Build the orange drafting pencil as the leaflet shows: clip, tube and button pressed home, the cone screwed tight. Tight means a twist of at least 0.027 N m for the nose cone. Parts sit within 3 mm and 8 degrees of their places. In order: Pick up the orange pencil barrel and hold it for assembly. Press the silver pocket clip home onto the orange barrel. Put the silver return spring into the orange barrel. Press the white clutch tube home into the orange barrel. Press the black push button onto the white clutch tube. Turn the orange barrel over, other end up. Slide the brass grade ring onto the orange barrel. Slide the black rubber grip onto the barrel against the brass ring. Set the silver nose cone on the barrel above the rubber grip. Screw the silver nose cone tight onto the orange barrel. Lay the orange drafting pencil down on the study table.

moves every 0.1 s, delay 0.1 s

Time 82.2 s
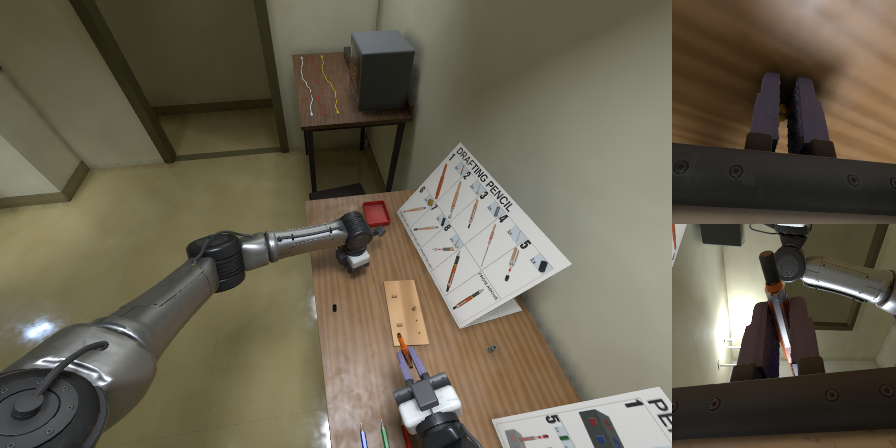C551 R532645285478525594408526471012e584642171 L510688357500600500544500410011e437625323

hold
L500495500
L500488500
L501478498499502498500
L501469495497504496500
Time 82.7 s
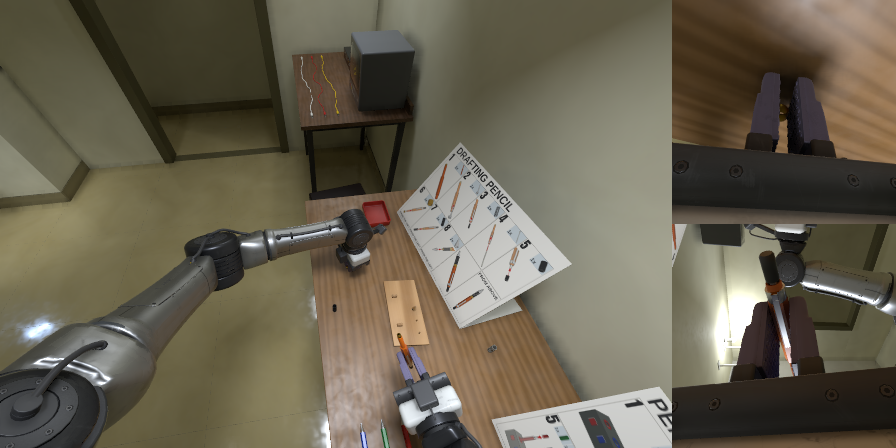C551 R532645285478525594408526471012e584642171 L510684356500600500544500410011e437624324

L503462486492508490500
L505458477488512484500
L506456469485517478500
L508455463483520472500
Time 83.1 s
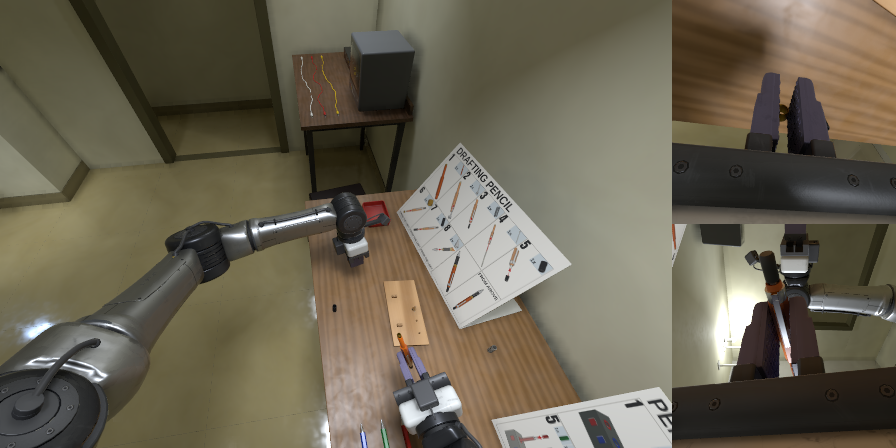C551 R532645285478525594408526471012e584642171 L512667349518597486528481406011e429621326

L509454461484520468500
L509453461486519466500e475504493
L508451460487518464500
L508450460488516462500
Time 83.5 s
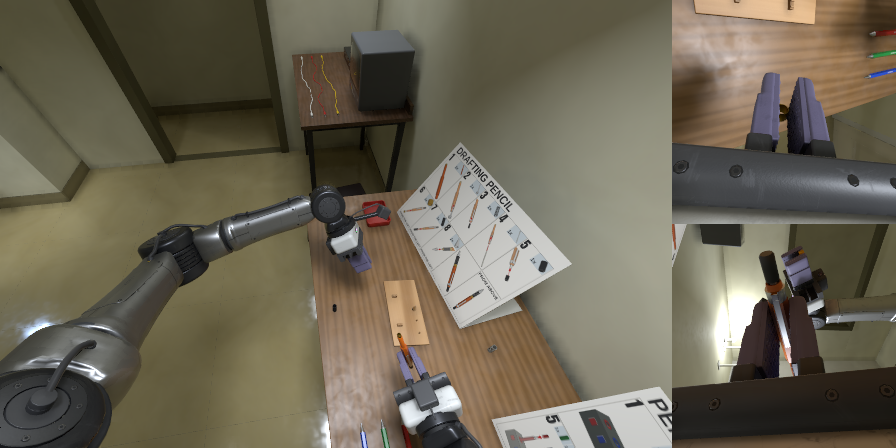C551 R532644285478525594408526471012e584642171 L516646332552574456484458411011e418621324

L508450461490513460500
L507451461491511460500
L506456460492508460500
L506463458492505459500
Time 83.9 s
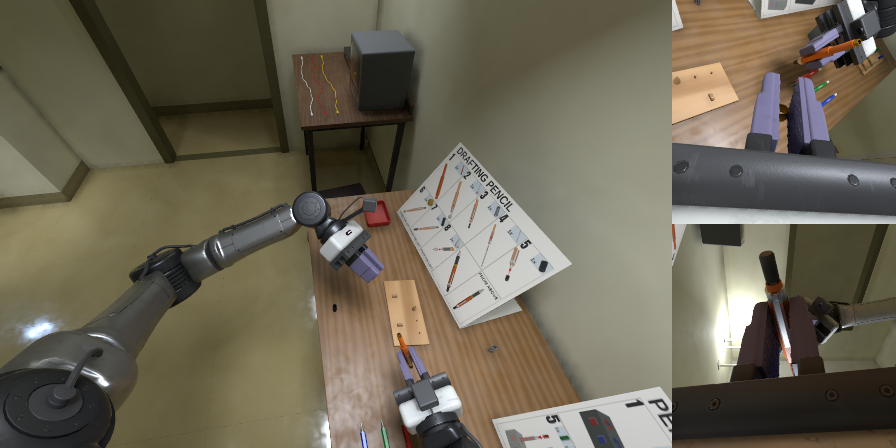C551 R532644285478525594408526471012e584642171 L519624315572529437445469423011e412630316

L506474455493501459500
L506483453493499461500
L506495459494498468500
L506504468496498477500
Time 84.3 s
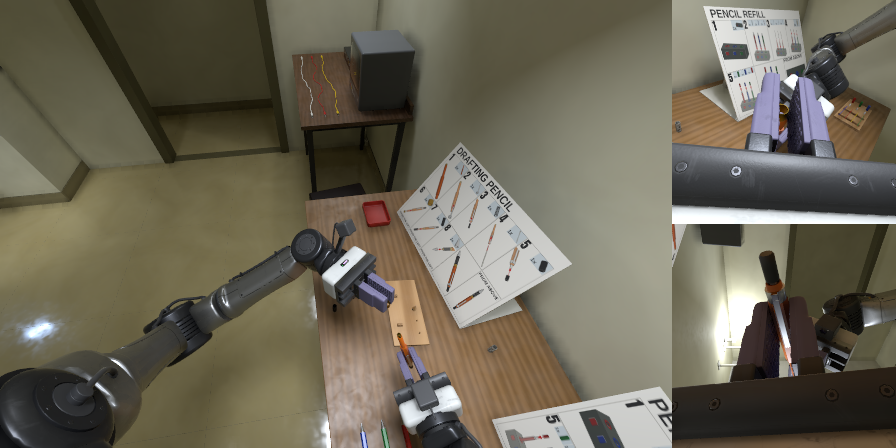C551 R532644285478525594408526471012e584642172 L521614298574484435433495426011e417649296

L506509481497498487500
L505512491499499494500
L503510497
L502506499
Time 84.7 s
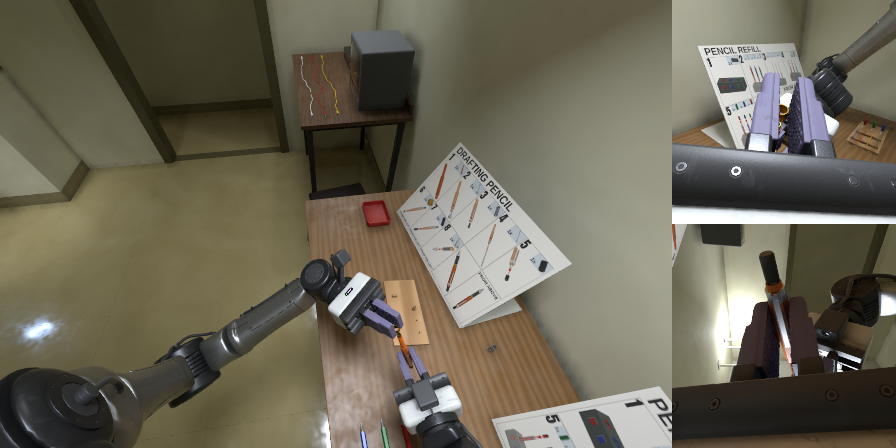C551 R532644285478525594408526471012e584642172 L524618288569464437436508424011e423658280

L502503500
hold
L500500500
hold
hold
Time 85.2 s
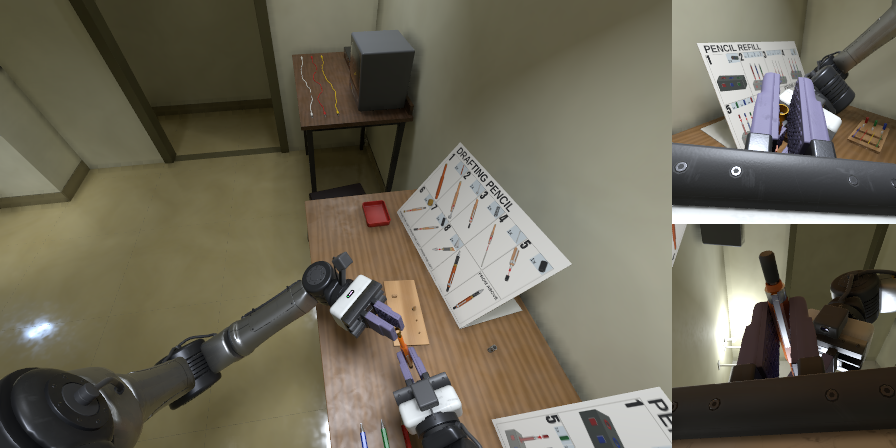C551 R532644285478525594408526471012e584642171 L524619288569465437436508424011e424659279

L501501499
L501502499
L501503499
L500504500
L501504500
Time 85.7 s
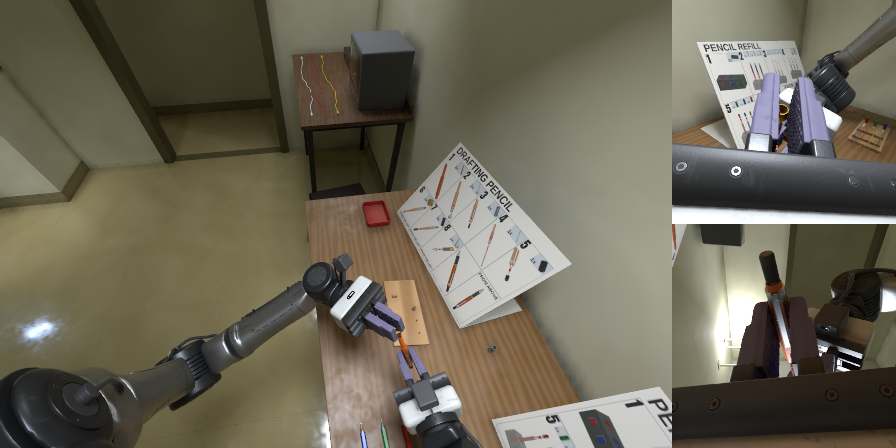C551 R532644285478525594408526471012e584642171 L525620287569465437436508424011e424659278

R500500500 L502503499
R500500500500500501500 L502503499
hold
R500500500 L499502500
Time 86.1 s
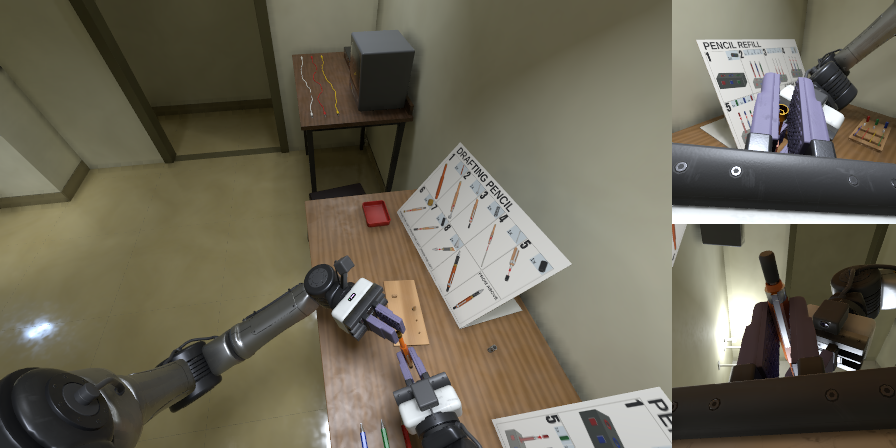C551 R532645285478525594408526471012e584642171 L525621287569464437436508424011e424659278

hold
L500502500
L502503500
L502504499
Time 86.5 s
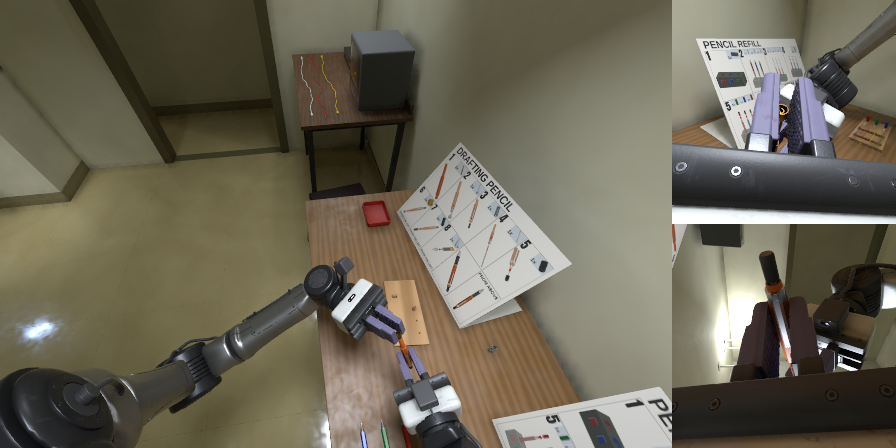C551 R532645285478526594408526471012e584642171 L525622287569464438436508424011e424659277

L502505499
L501506499
L501506499
L502505499
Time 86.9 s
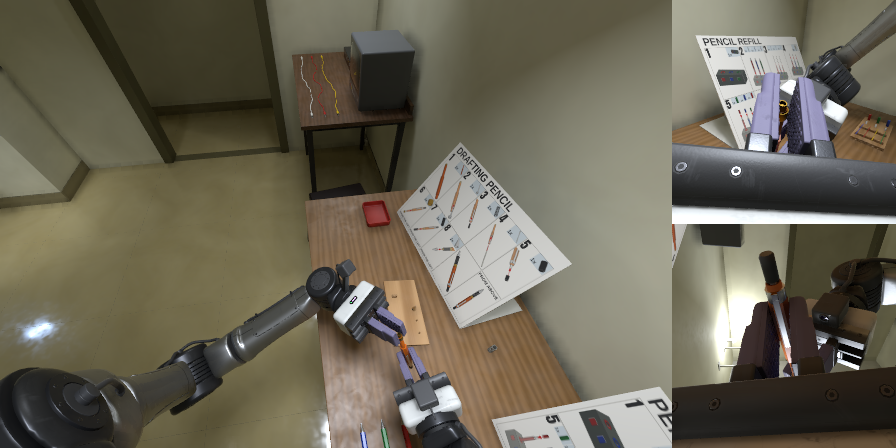C551 R532645285478526594408526471012e584642171 L526624287569464437436508424011e425660277

L502505499
L502506499
L501506499
L501505499
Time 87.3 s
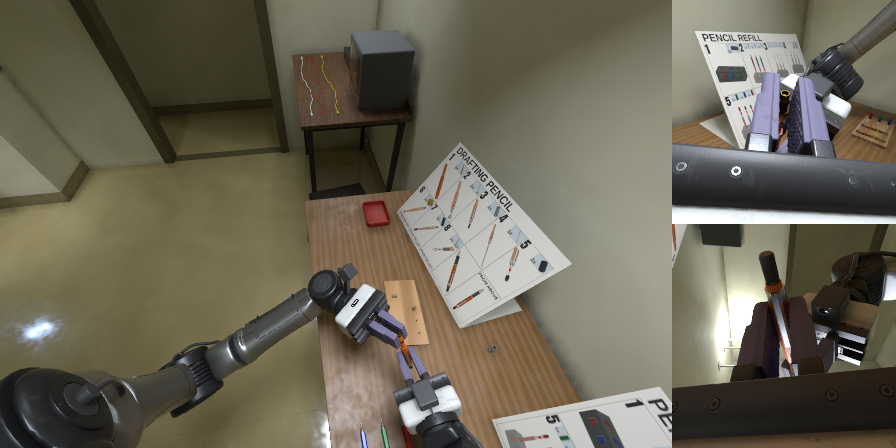C551 R532645285478525594408526471012e584642171 L527626286570464438436508424011e426660276

L501505499
L502506499
L502506499
L501505499
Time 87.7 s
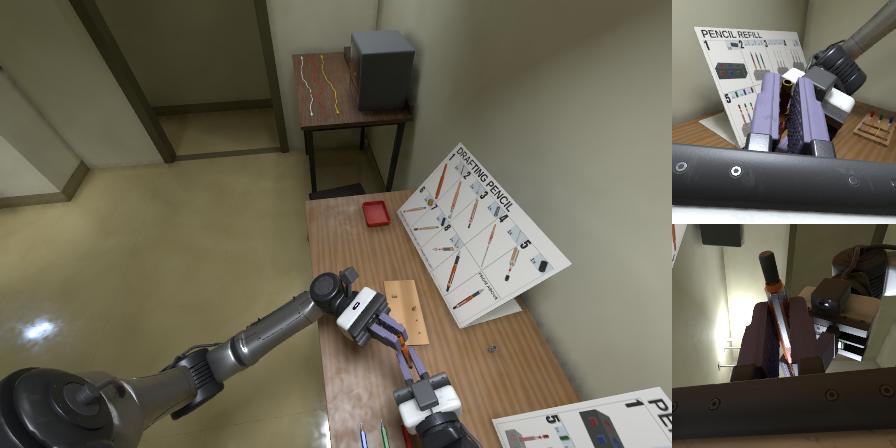C551 R532645285478525594408526471012e584642171 L528628286569464437436508424011e426660275

L501505499
L501504500
hold
L500501500
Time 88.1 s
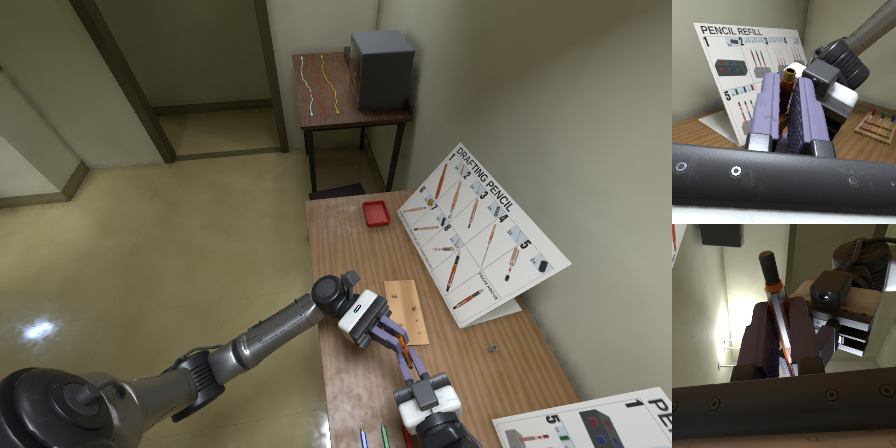C551 R532645285478526594408526471012e584642171 L528630285569464437436508424011e427661274

hold
L500501500500500501514
L500501500500500500507
L500501500500500500500
hold
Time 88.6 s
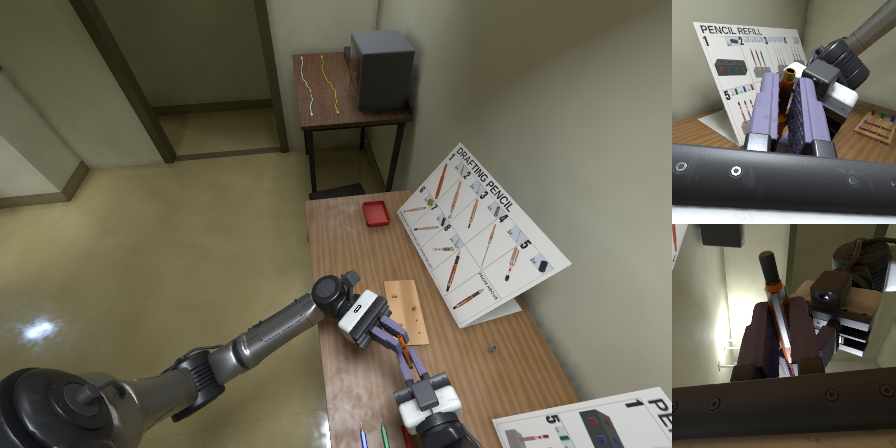C551 R532645285478526594408526471012e584642171 L528630285569464437436508424017e427661274

hold
L498501502
L494502506
L488504512502500503500
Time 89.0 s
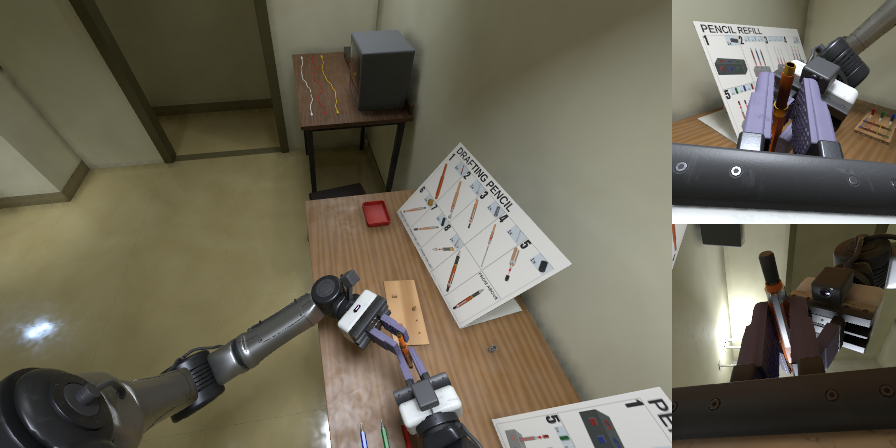C551 R532644285478525594408525471012e584642171 L528631286569464438436508424018e426661274

L482506518506500507505e479489521
L479507523512500513500
L479508527517500518500
L480510528522500523500
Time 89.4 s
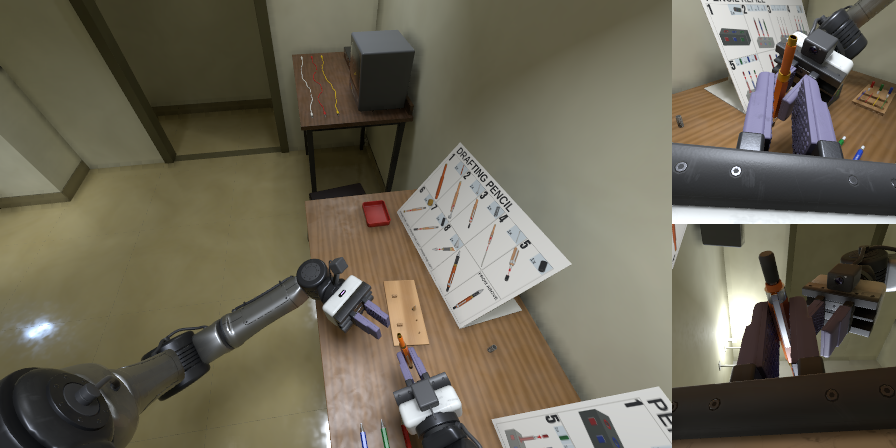C551 R532645285478525594408525471012e584642171 L520634294573484434434508425018e418656282

L481515528525500528500
L481522526527500530500
L483530523528500530500
L485536520528500531500
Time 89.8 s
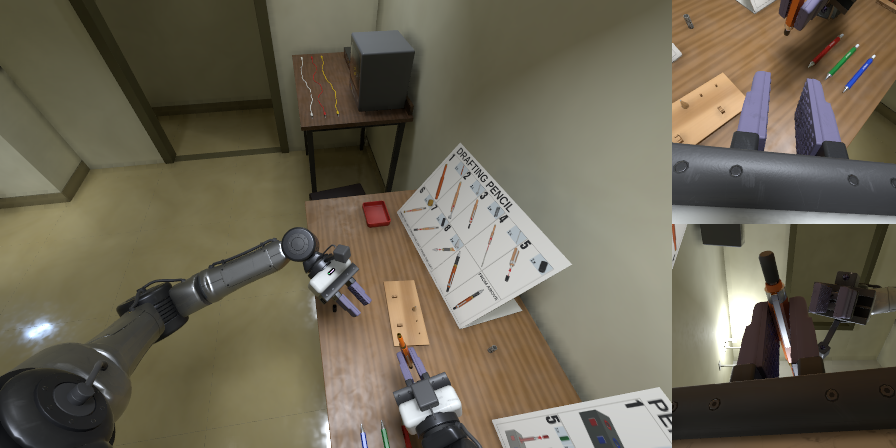C551 R532645285478525594408525471012e584642171 L511642306568540439431508428023e406641302

L485539520528500531500
L485539520528500531500
L485537519527500530500
L486533518525500527500
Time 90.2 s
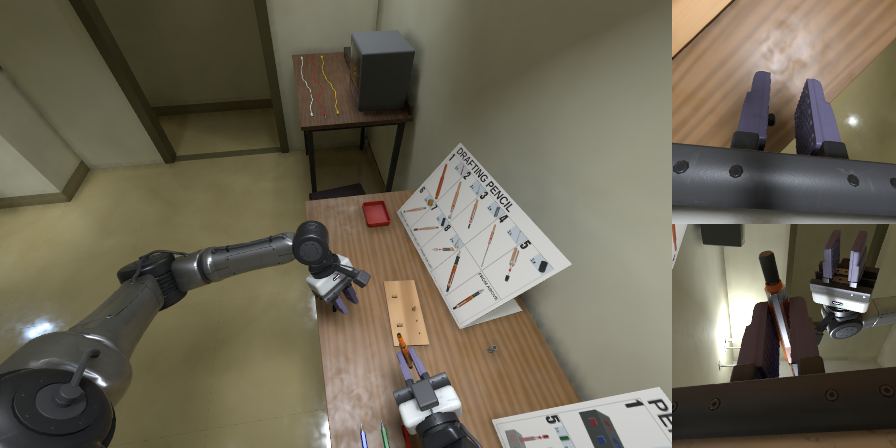C551 R532645285478525594408525471012e584642171 L504659315537586466428504431023e407630314

L487530517524500525500
L489524513519500520500
L493516508513500514500
L496509505507500508500
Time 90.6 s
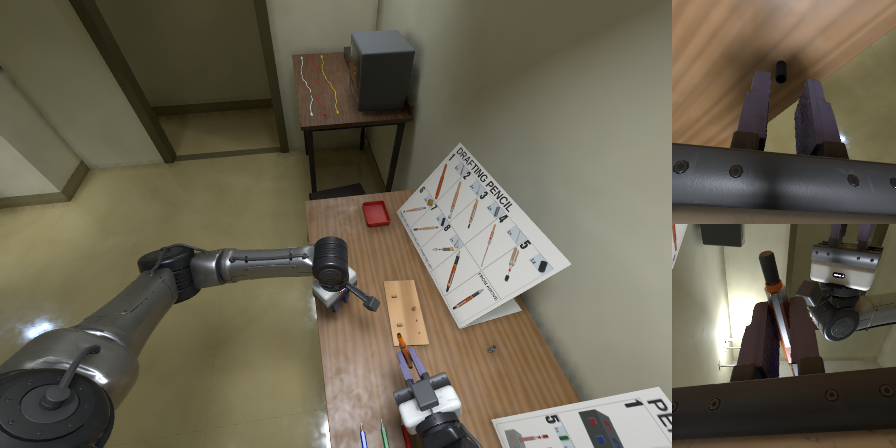C551 R532645285478525594408526471012e584642171 L499671322505600496427501431023e414628318

hold
hold
L500500499500500500500
hold
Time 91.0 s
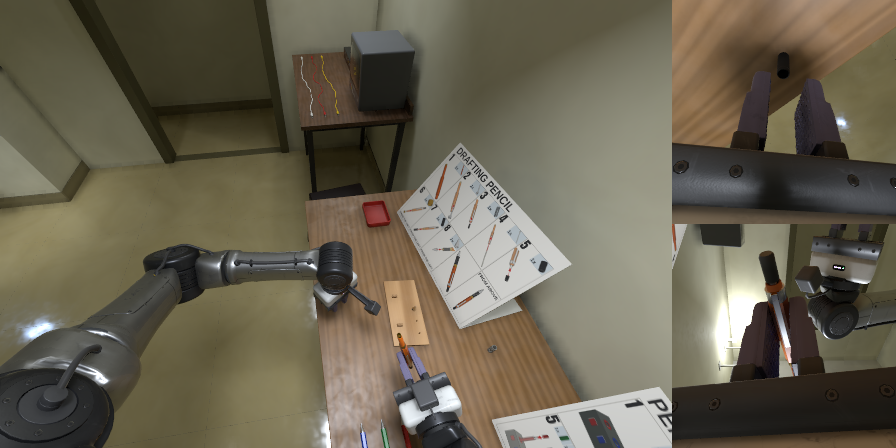C551 R532645285478525594408525471012e584642171 L498672323500600500427500431023e417629318

L501501499500500500497
L501504499
L502510498
L502517497
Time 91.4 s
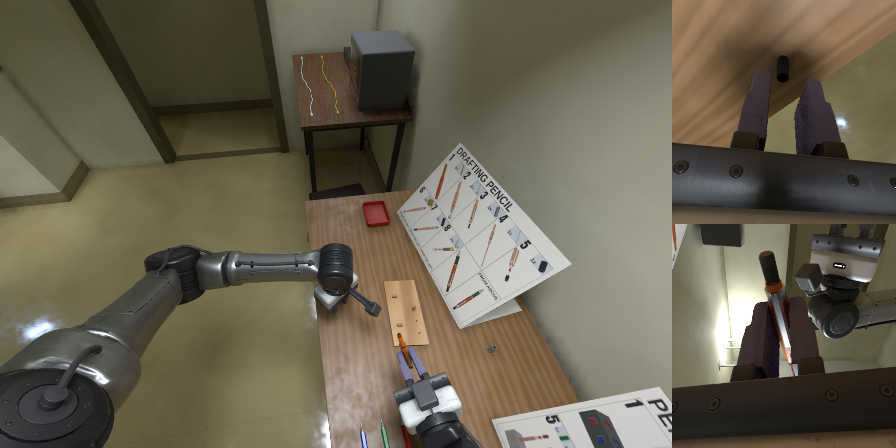C551 R532645285478525594408525471012e584642171 L498674322500600500427500431023e417629318

L502521497
L501520498
L501516500
L500511500
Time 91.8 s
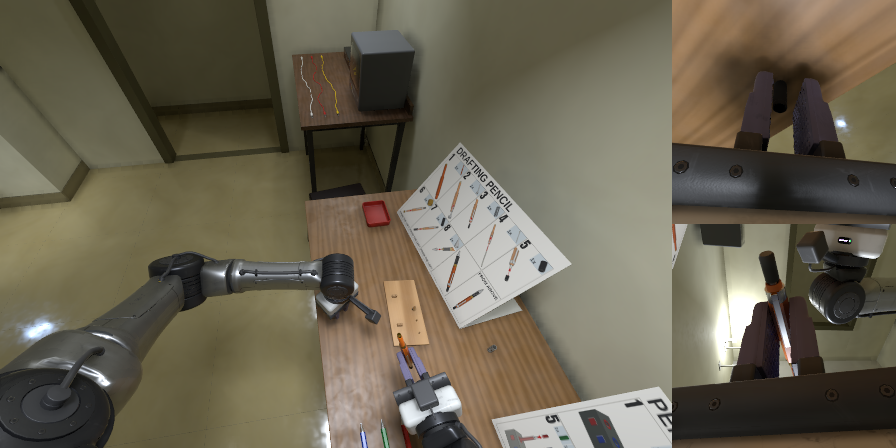C551 R532645285478525594408525471012e584642171 L499682321500600500427500431020e418632316

L500506500
L500503500
hold
hold
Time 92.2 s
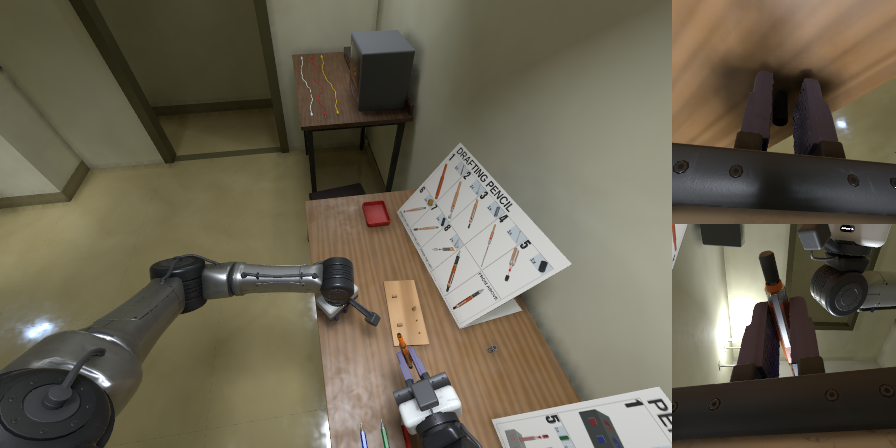C551 R532645285478525594408525471012e584642171 L499685321500600500427500431020e418633315

L500500500500500500480
hold
hold
hold
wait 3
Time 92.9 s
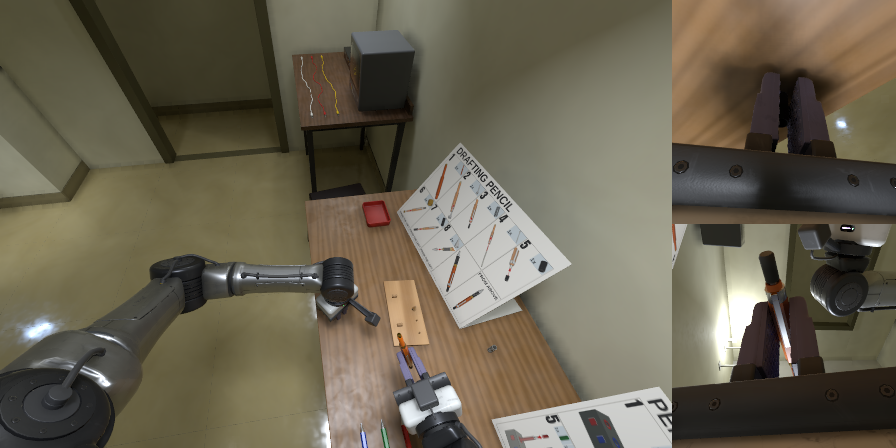C551 R532645285478525594408525471012e584642171 L499685321500600500427500431011e418633315

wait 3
L500495500
L500488500
L501479500500501500500
L502471498499503499500
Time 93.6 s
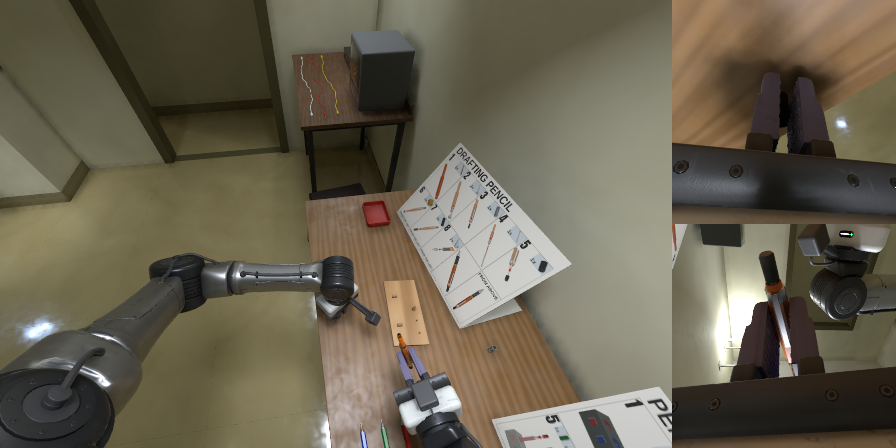C551 R532645285478525594408525471012e584642171 L499682321500600500427500431011e418632315

L504460494499507498500
L505450491498511497500
L508445487497514495500
L511443484497517493500e509488510
